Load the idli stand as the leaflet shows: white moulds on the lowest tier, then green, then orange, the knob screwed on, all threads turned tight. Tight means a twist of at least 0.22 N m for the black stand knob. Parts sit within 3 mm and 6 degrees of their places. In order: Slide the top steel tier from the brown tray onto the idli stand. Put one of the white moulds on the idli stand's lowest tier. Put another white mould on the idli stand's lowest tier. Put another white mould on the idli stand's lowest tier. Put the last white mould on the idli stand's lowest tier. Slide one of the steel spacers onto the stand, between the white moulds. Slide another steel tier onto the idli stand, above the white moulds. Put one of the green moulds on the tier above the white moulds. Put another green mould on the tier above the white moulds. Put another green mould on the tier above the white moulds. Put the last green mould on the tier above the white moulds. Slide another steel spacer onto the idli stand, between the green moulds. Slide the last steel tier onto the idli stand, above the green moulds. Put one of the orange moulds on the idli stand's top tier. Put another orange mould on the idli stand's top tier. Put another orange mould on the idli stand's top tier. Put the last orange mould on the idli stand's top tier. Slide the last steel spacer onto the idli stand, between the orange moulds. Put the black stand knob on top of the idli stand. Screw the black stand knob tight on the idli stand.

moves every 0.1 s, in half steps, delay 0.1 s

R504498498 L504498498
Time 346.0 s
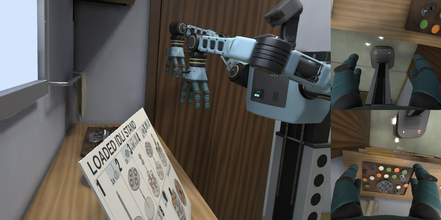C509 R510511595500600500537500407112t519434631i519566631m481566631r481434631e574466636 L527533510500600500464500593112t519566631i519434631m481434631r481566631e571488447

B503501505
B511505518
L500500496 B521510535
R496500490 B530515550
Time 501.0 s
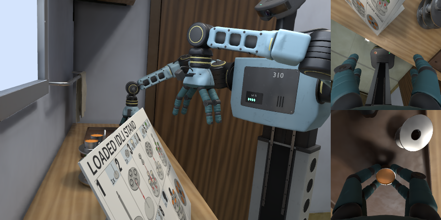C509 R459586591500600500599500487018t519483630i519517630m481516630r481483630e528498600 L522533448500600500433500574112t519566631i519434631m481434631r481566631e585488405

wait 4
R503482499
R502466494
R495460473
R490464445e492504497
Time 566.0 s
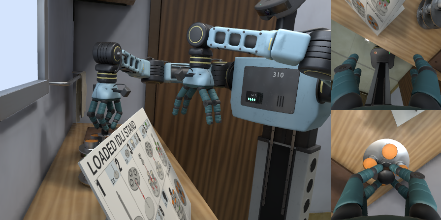C509 R454549463500600500445500416011t519487630i519515630m481516630r481485630e487507532 L522533448500600500433500574112t519566631i519434631m481434631r481566631e585488405

R504498501500582500500
R504498501500618500500
R504498501500634500500t500507497i500487495m500487495r500513495
R504496501500638500500t500508497i500485494m500485494r500515494
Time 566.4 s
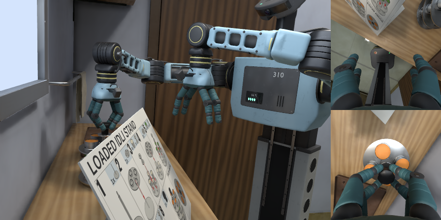C509 R454549463500600500408500462011t519487630i519514630m481516630r481486630e487508531 L522533448500600500433500574112t519566631i519434631m481434631r481566631e585488405

R504496501500638500500t500509496i500483493m500483493r500517493
R504496501502638501500
R504496501502638501500
R504496501502638501500
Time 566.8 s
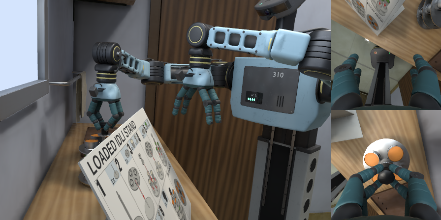C509 R454549463500600500410500543010t519488629i519514630m481515630r481486630e487509531 L522533448500600500433500574112t519566631i519434631m481434631r481566631e585488405

R505496504499638502500
R505496504499638502500
R506496502500638500500
R506496502500638500500
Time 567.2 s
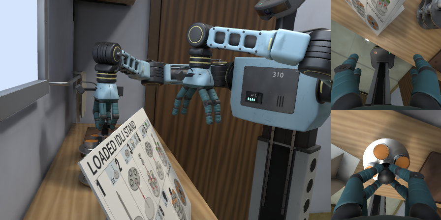C509 R454549463500600500471500596010t519488629i519514630m481515630r481486630e487509531 L522533448500600500433500574112t519566631i519434631m481434631r481566631e585488405

R506496502500636500500
R506496502502636501500
R506496502502638501500
R506496502500638500500
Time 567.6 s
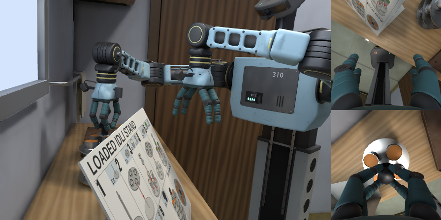C509 R454549463500600500542500591010t519488630i519513630m481515630r481486630e487510531 L522533448500600500433500574112t519566631i519434631m481434631r481566631e585488405

R506496502500638500500
R506496502500638500500
R506496500500638500500m500485494r500518492
R506496500500638500500
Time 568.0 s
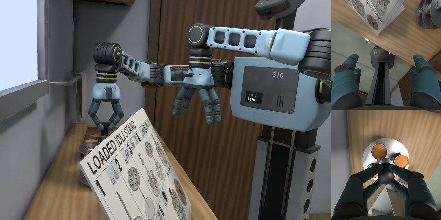C509 R454549463500600500598501519010t519488630i519513630m481515630r481485630e487511531 L522533448500600500433500574112t519566631i519434631m481434631r481566631e585488405

R506496500501638498500e501500492
R506496500501638498500
R504496499500638500500
R504496499500636500500
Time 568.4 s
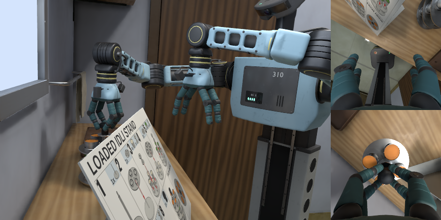C509 R454549463500600500580500439009t519488630i519513630m481515630r481485630e487512531 L522533448500600500433500574112t519566631i519434631m481434631r481566631e585488405

R504496499500636500500
R504496499500636500500
R504496499500634500500
R504496501500600500500
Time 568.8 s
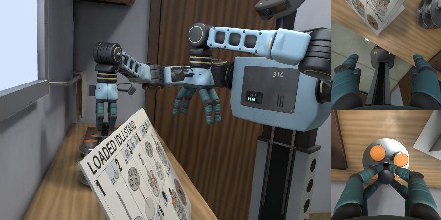C509 R454549463500600500520500402010t519488630i519513630m481515630r481486630e487513530 L522533448500600500433500574112t519566631i519434631m481434631r481566631e585488405

R504496501500556500500
hold
Rt499505498i501489495m501490496r501513494
Rt499504499i501490496m501491497r501513495
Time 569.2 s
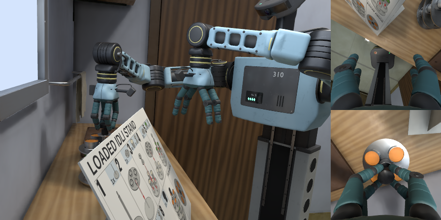C509 R454549463500600500485500401010t519487630i519514630m481515630r481486630e487513530 L522533448500600500433500574112t519566631i519434631m481434631r481566631e585488405

Ri501490496m501490497r501513495
Ri501489496m501490497r501512495
hold
R504494501
hold
Ri501489495m501489495r501513494
Ri501489495m501489495r501513494
Ri501489495m501490495r501512494
Ri501489495m501490496r501512494
Rt500503499i501493497m501494498r501508497
Rt500501500i500499500m500499500r500501500
Rt500498500i500502500m500502500r500498500
Rt500496500i500503500m500503500r500496500
Rt500492500i500506500m500506500r500493500
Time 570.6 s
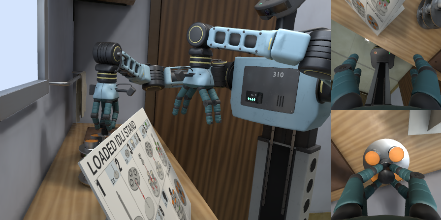C509 R454549463500600500485500401014t519486630i519516631m481518631r481484630e487513530 L522533448500600500433500574112t519566631i519434631m481434631r481566631e585488405

Rt500492501i500507500m500507500r500493501
Rr500496501
Ri500503500m500501500
hold
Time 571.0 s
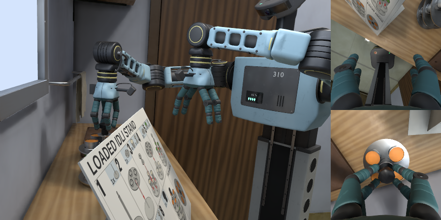C509 R454548463500600500485500401030t519478631i519523631m481524631r481477631e487513530 L522533448500600500433500574112t519566631i519434631m481434631r481566631e585488405

R504500499
R504500499500484500500
R504500501500444500500
R502498501500404500500
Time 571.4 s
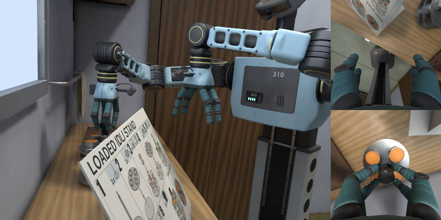C509 R454549463500600500490500400030t519477631i519523631m481523631r481477631e487513530 L522533448500600500433500574112t519566631i519434631m481434631r481566631e585488405

R502498501500380500500
R504498499500372500500
R504498499500372500500
R504498499500372500500
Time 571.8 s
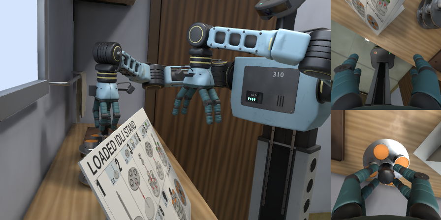C509 R454549463500600500558500418030t519477631i519524631m481523631r481477631e487512530 L522533448500600500433500574112t519566631i519434631m481434631r481566631e585488405

R502498501500372500500
R504498501500370500500
R504498501500370500500
R504498499500370500500
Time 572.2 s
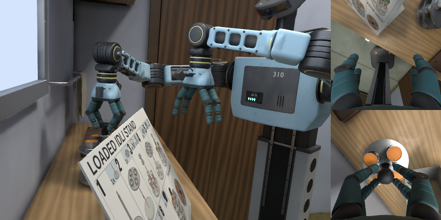C509 R454549463500600500599500483030t519477631i519524631m481523631r481477631e487511531 L522533448500600500433500574112t519566631i519434631m481434631r481566631e585488405

R503498499499372502500
R503498499499372502500
R504498501500372500500
R504498501500372500500
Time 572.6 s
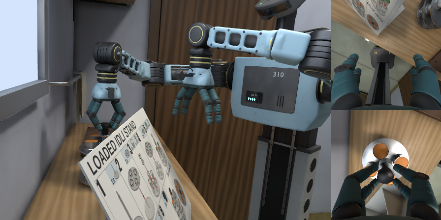C509 R454549463500600500582500558030t519477631i519524631m481523631r481477631e487510531 L522533448500600500433500574112t519566631i519434631m481434631r481566631e585488405

R504498501500372500500
R502498501500372500500
R502498501500370500500
R503498499498370499500
